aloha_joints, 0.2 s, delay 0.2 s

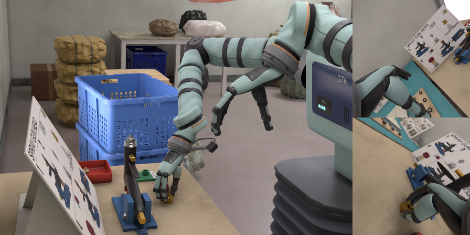R joints 77 67 -99 120 -160 43 -123, 446 -161 819, -1 0 -100, 82 57 0, 19, tips 13 25 105, 20 56 105, 6 56 105. L joints 83 80 -44 135 115 -113 111, 419 200 1111, 0 0 -100, -100 0 0, 81, tips 13 10 103, 18 -89 104, 3 -90 105. Torso joints 238. Base. Camera 762 948 1350, -27 -92 -27, -96 27 4
[1.446, 1.388, -0.767, 2.360, 2.001, -1.964, 1.942, 1.00, 0.013, 0.010, 0.103, 0.018, -0.089, 0.104, 0.003, -0.090, 0.105, 1.348, 1.166, -1.726, 2.089, -2.795, 0.744, -2.151, 0.23, 0.013, 0.025, 0.105, 0.020, 0.056, 0.105, 0.006, 0.056, 0.105, 0.238, 0.000, 0.000, 0.000]

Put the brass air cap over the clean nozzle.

[1.446, 1.389, -0.767, 2.361, 2.001, -1.964, 1.942, 1.00, 0.013, 0.010, 0.103, 0.018, -0.089, 0.104, 0.003, -0.090, 0.105, 1.480, 1.246, -1.708, 2.202, -2.673, 0.848, -2.177, 0.04, 0.014, 0.034, 0.102, 0.019, 0.052, 0.104, 0.005, 0.051, 0.104, 0.238, 0.000, 0.000, 0.000]
